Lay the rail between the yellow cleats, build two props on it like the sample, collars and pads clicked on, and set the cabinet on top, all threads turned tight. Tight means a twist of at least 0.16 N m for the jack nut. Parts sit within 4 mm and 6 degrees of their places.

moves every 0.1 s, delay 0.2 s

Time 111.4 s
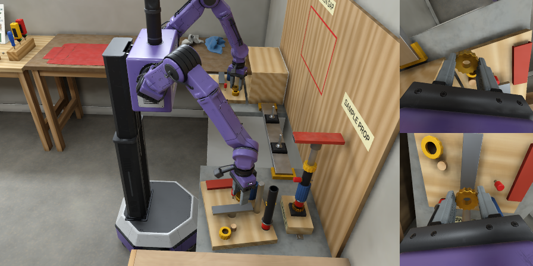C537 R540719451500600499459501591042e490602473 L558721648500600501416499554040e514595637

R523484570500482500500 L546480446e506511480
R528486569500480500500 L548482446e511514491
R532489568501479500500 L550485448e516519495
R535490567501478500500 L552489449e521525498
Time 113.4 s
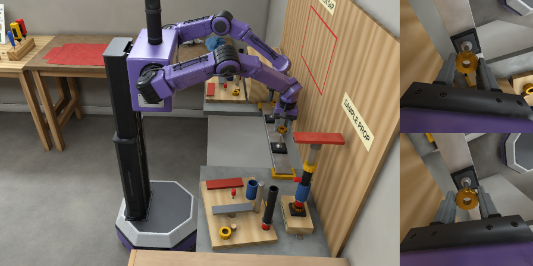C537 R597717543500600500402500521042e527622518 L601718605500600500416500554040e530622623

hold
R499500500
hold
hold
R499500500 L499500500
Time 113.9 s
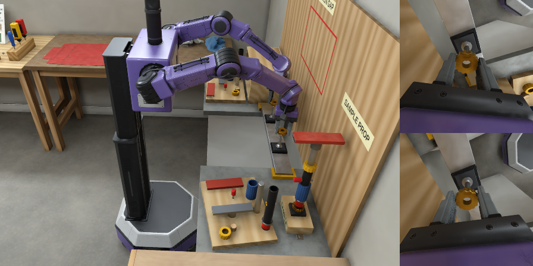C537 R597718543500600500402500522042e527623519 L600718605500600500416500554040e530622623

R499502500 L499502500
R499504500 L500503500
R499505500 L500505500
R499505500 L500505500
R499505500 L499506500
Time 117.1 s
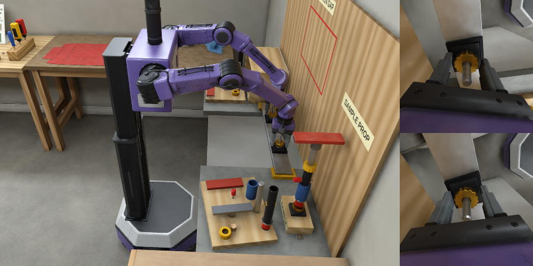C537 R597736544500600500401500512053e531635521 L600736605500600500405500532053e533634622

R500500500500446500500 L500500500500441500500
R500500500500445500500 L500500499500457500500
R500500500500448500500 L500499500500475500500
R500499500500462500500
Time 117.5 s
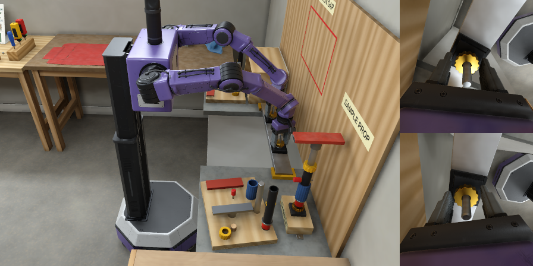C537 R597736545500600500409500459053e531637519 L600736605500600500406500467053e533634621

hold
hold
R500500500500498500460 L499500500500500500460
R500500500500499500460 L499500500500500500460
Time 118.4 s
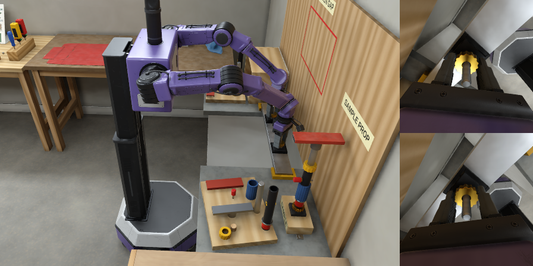C537 R597736545500600500433500426043e531638516 L600736605500600500411500454043e532634620

R500501500500563500500 L500500500500563500500
R500501500500571500500 L500500500500571500500
R500501500500573500500 L500500500500573500500
R500500500500574500500 L500500500500574500500
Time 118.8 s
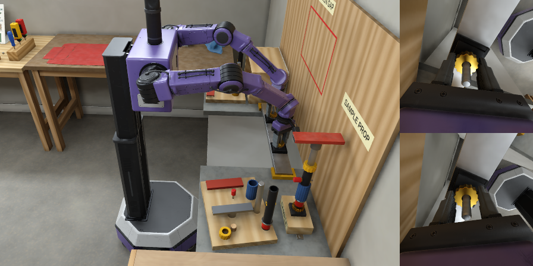C537 R597736545500600500406500466043e531637519 L600736605500600501400500500043e533634623

R500500500500574500500 L500500500500574501500
R500500500499574500500 L500500500500574501500
R500500500499574500500 L500500500500574501500
R500500500499574500500 L500500501500574500500
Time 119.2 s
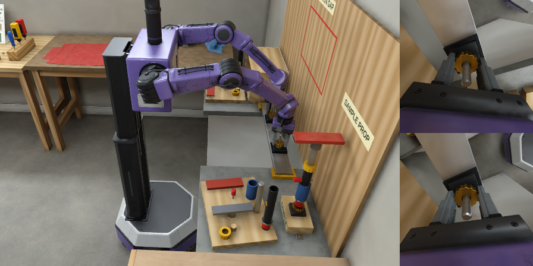C537 R597736545500600500407500536043e531635523 L600736605500600501425500566043e534634626

R500500500499575500500 L500500501500575500500
R500500500499575500500 L500500501500575500500
R499500499500574500500 L500500500500575501500
R499500499500574500500 L500500500500574501500e503509518
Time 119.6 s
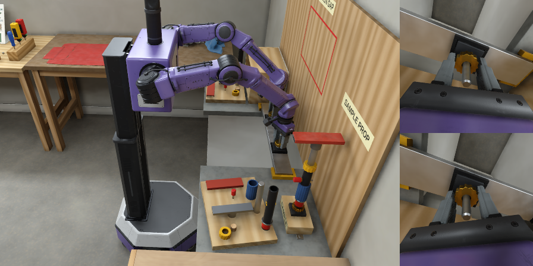C537 R597736545500600500463500593043e530634529 L600736605500600500497500600043e535634631

R499500499500574500500 L500500500500574500500
R500500500499574501500e498502509 L500500500500574500500
R500500500499574501500e500503503 L500500501500574500500
R500500500500574501500 L500500501500574500500
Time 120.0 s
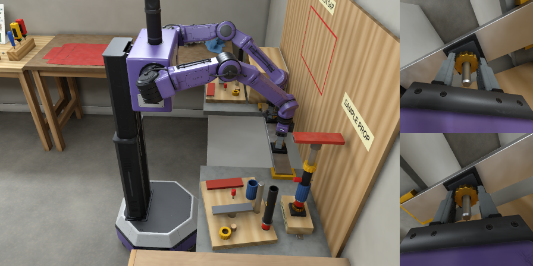C537 R597736545501600500552499585043e529633534 L600736605500600500578500562043e537637638

R500500500500575500500e500500500 L500500500500574500500
R499500500500575500500e500499500 L500500500500574500500
R500500500499575500500e500500499 L500500500500574500500
R499500500500571500500 L500500500500571500500
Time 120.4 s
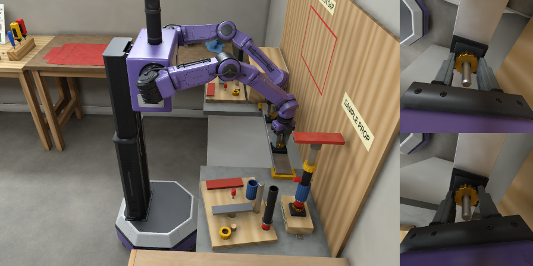C537 R597736545500600500595500530043e529634535 L600736605500600500600500495043e537639641

R500500500500551500500 L500500500500552500500
R500500500500529500500
hold
hold
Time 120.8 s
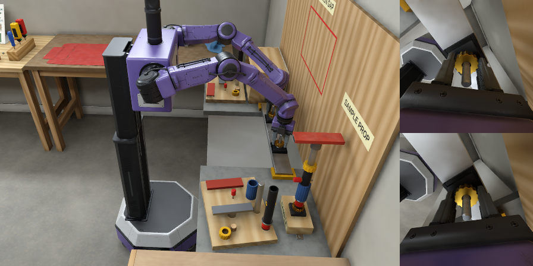C537 R597736545500600500589500455043e529634535 L600736605500600500568500427043e537642645

L500500500500501500500
hold
hold
R499500499500500500510 L500500500500500500510
hold
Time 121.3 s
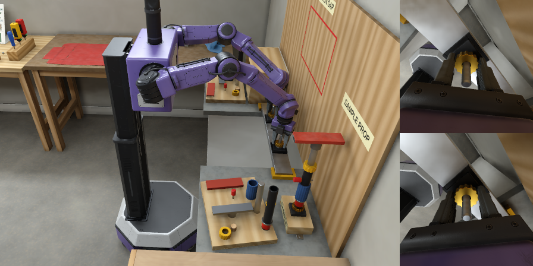C537 R597736545500600500584500446043e529634536 L600736605500600500561500421043e537643645

hold
R500500500
R500500501500488500500 L499500500500488500500
R500500501500466500500 L499500500500466500500
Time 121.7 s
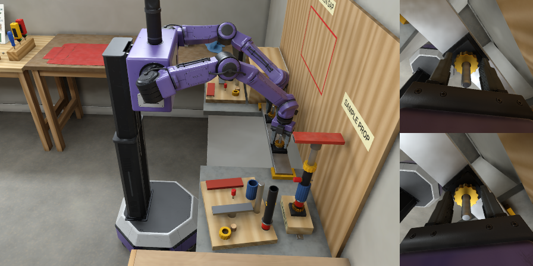C537 R597736545500600500584500446053e529633536 L600736605500600500561500421053e538643645

R500500500500445500500 L500499500500445500500e500494493
R500500499500433500500 L500499500500433500500
R500500500500428500500 L500500500500428500500
R500500500500426500500 L500500500500426500500
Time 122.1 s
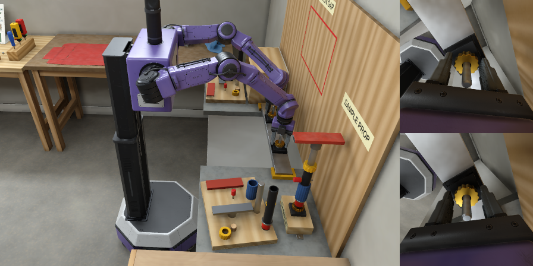C537 R597736545500600500596500472053e529633534 L600736605500600500581500441053e537641644

R500500500500426501500 L500500500500426500500
R499499500500426501500 L500499500500426500500
R500499500500426500500 L500499500500426500500
R500499500501426500500 L500500500500425500500
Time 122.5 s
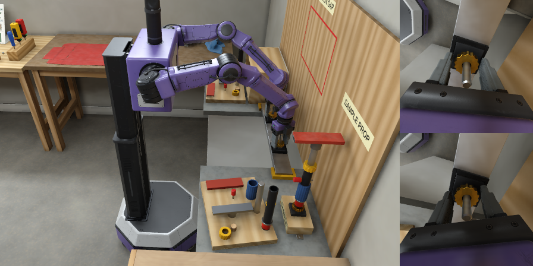C537 R597736545500600500587500550053e530634530 L600736605500600500599500517053e537639640

R500500500501426500500e502505481 L500500500500425500500e498495487
R500500500500426500500 L500499500500426500500
R500500500500425500500 L500500500500426500500
R500500501500425500500 L500499500500426500500
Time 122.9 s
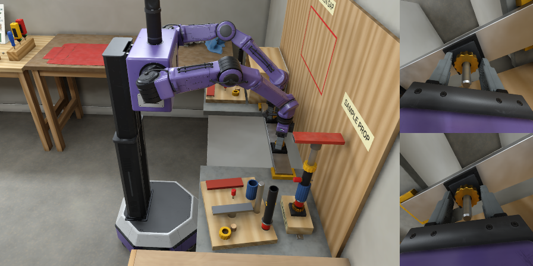C537 R597736545500600500522500598053e531635524 L600736605500600500554500584053e536636635

R500500500500426500500 L500500500500426500500
R500500500500426500500 L500499500500426500500
R500500500500426500500e501510483 L499500500500426500500
R500500500500426500500 L500500500500426500500
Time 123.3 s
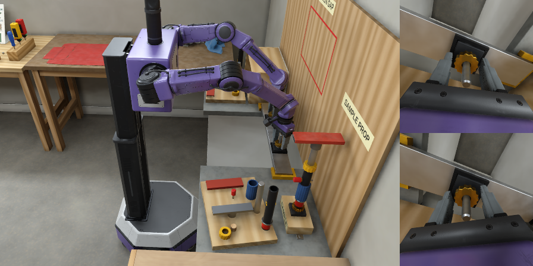C537 R597736545500600500443500582053e531637519 L600736605500600500475500597053e535635630

R500499500500426500500 L500500500500426500500
R500500500501426500500 L500499500500426500500
R500499500501426500500 L500499500500426500500
R500500500500426500500 L500500500500425500500
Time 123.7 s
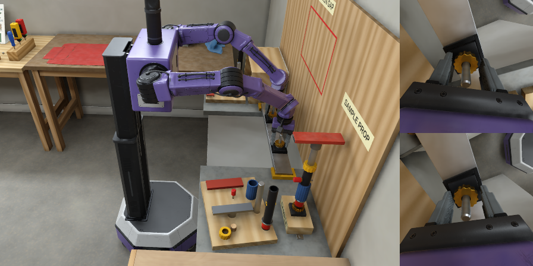C537 R597736545500600500401500514053e531640514 L600736605500600500412500547053e534634625

R500500500500438499500 L500500500500438500500
R500500500500460500500 L500500500500460500500
hold
R500500500500493500500
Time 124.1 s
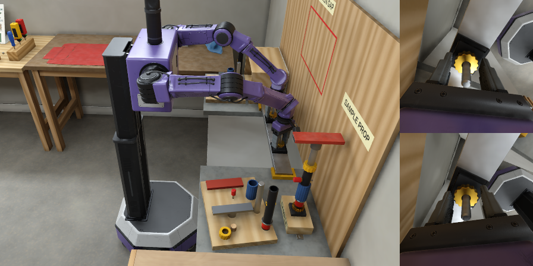C537 R597736545500600500425500434053e531643510 L600736605500600500407500463053e532634620

R500500500500498500460 L500500500500498500460
R500500500500500500460 L500500500500500500460
R500499500500500500460 L500500500500500500460
R500499500500500500490 L500500500500500500490
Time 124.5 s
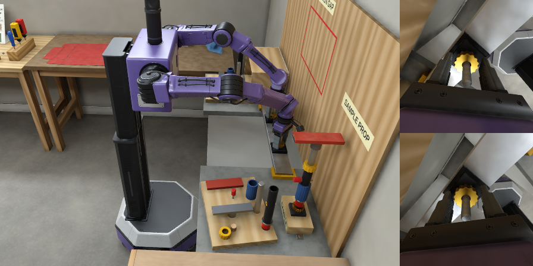C537 R597736545500600500433500426045e531643510 L600736605500600500411500454048e532634620

R500500500500512500490 L500500500500512500490
R500500500500534500490e500498502 L500500500500534500490
R500500500500555500500 L500500500500555500500
R500500500500568500500 L500500500500568500500
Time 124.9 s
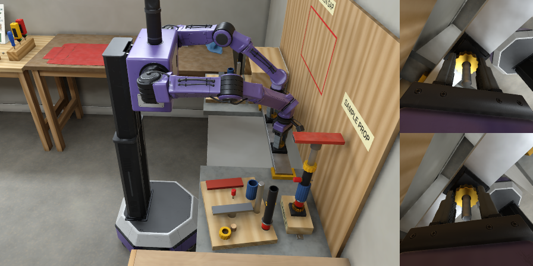C537 R597736545500600500431500428043e531643511 L600736605500600500410500456040e532634620

R500500500500573500500 L500500500500572500500e505500518
R500500500500574500500 L500500500500574500500
R500500500499574500500 L500500500500574500500
R500500500499574500500 L500500500500574500500
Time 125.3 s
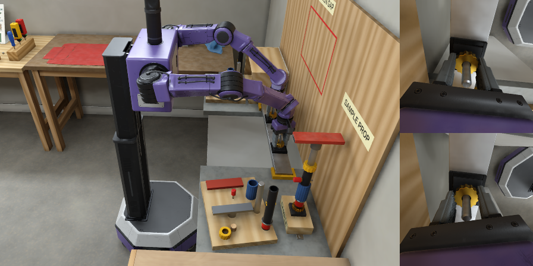C537 R597736545500600500401500485043e531641513 L600736605500600500402500520040e533634623

R500500500499574500500 L500500500500574500500
R499500500499575500500 L500500500500575500500
R499500500500575500500e499493512 L500500500500575500500
R499500499500575500500 L500500500500575500500
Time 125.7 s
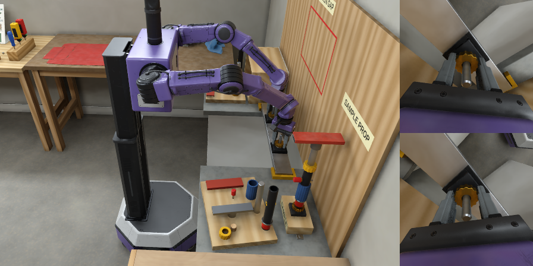C537 R597736545500600500422500562043e531638518 L600736605500600500448500585040e535634629

R499500499500574500500 L500500500500574500500
R500499499500574500500 L500500500500574500500
R499499500499574500500 L500500501500574500500
R500499500499574501500 L500500501500574500500
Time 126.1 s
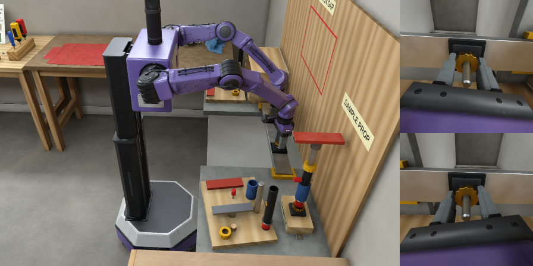C537 R597737545500600500503500600043e531635523 L600736605500600500538500593040e536636635

R500499500500574501500 L500500501500574500500
R500499500500574500500 L500500501500574500500e502510517
R500499500499574500500 L500500501500574500500
R500499500499574500500 L500500500500574500500
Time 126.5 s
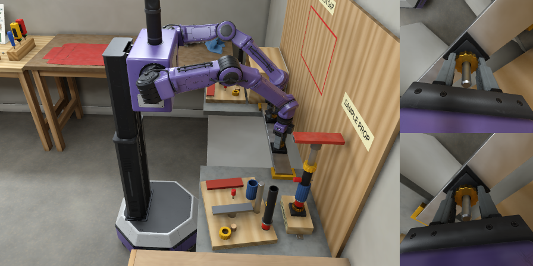C537 R597737545500600500568500573043e530634528 L600736605500600500589500545040e537638638

R500499500499574500500 L500500500500575500500
R500499500499575500500 L500500500500574500500
R500499500500562500500 L500500500500562500500
R500499500500540500500 L500500500500540500500
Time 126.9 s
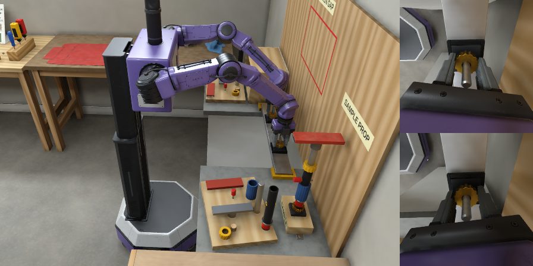C537 R597737545500600500599500489043e529634534 L600736605500600500589500455040e537642644

hold
R500499499500507500500
hold
hold
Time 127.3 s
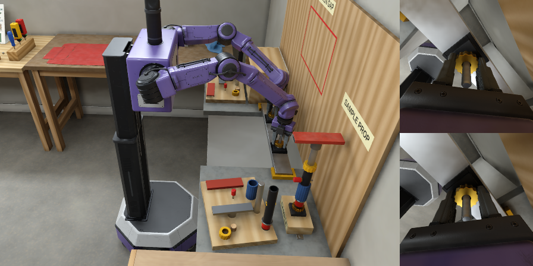C537 R597737545500600500585500447043e529634536 L600736605500600500561500421040e537643645

hold
R500499500499500500510 L500499500500500500513
hold
hold
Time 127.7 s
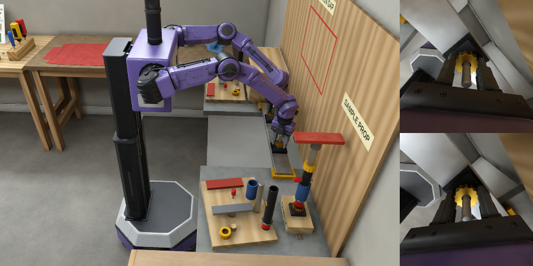C537 R597737545500600500584500446051e529634536 L600736605500600500561500421040e537643645

R499500500
hold
hold
R500500500500496500500 L499500500500496500500
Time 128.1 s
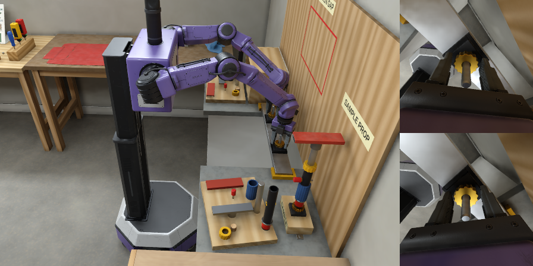C537 R597736545500600500584500446053e529634536 L600736605500600500561500421053e538643645

R500500500500477500500 L499501500500477500500
R500500500501455500500 L500500500500455500500e500496495
R500500500501438500500e503499485 L500500500500438500500
R500500500501430500500 L500500500500430500500
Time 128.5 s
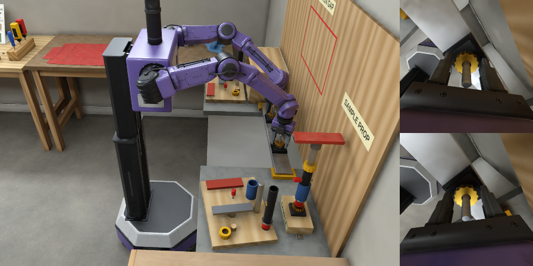C537 R597736545500600500593500464053e529634535 L600736605500600500575500434053e537642644

R500500500500427500500 L500500500500427500500
R500500500500426500500 L500499500501426500500
R500500500500425500500 L500499500500426500500
R500500500500425500500e502502482 L500499500500426500500
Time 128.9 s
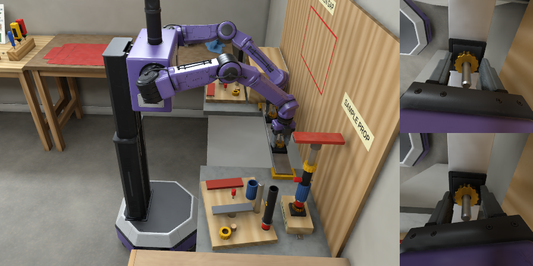C537 R597737545500600500591500541053e530634530 L600737605500600500600500507053e537639641

R500500500500426500500 L500500500500426500500
R500500500501426500500 L500500500500426500500
R499500500501426500500 L500499500500425500500e498494486
R499500500500426500500 L500500500500425500500
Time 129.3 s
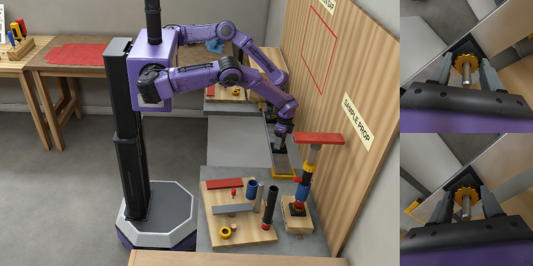C537 R597737545500600500532500595053e531635525 L600736605500600500563500578053e536636635

R499499500500426500500 L500500500500426500500
R500499500500426500500 L500500500500426500500
R500499500500426500500 L500499500500426500500
R500500500500426500500e501510482 L500499500500426500500
